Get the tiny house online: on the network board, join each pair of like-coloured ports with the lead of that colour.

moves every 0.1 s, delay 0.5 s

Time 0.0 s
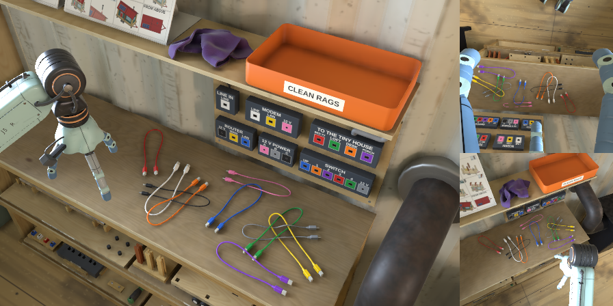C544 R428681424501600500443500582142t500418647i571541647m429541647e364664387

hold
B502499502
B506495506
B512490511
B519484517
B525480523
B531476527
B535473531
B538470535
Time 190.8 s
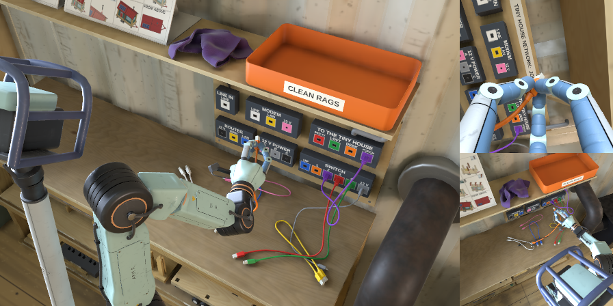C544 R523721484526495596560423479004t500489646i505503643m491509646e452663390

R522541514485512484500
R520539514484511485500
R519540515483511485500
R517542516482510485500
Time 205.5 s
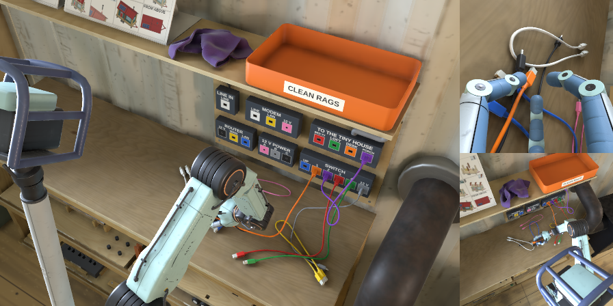C544 R488812502443561555542465584030t500477647i520512647m480512646e497697438

R500505501t500494502
Rt500493502m498499501
Rt500494502
Rt500494502m497499501
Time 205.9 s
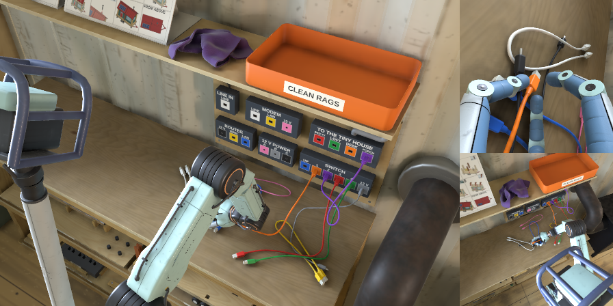C544 R486816504442561555542465584026t500482645i520511647m481512646e497700441

hold
Rm497498501
R500496500
R501486501t500497501m497499501
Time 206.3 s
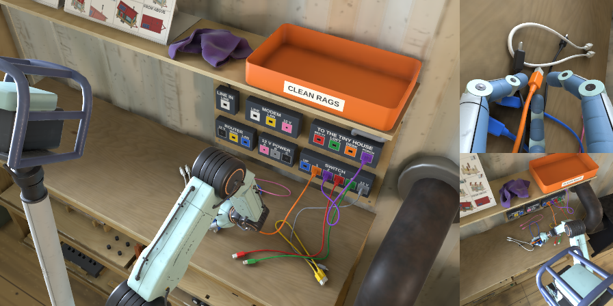C544 R486817505443561555542465584028t500478646i520511647m482512646e497701442

R500483501500499500500
R497488502499498499500t500502500m500501500
R495499503t500503499m501501500
R495509504t500503499
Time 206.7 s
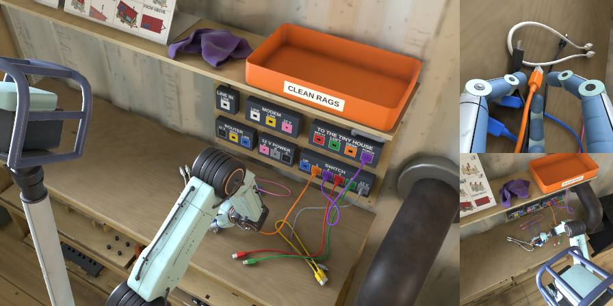C544 R486817505443561555542465584029t500476647i520511647m481511647e497701442

R497514503m501500499
R498513502
R499508500
hold
